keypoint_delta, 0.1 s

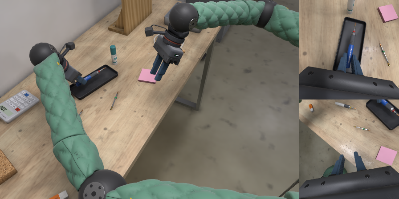R 21 576 648, -39 89 -25, -36 10 93, 30. L -276 686 735, 35 86 36, 72 0 -70, 15. Camera 735, 0 74 68, 100 0 0

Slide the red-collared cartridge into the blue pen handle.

R500500500502500496498501505 L501513500489501510510501490
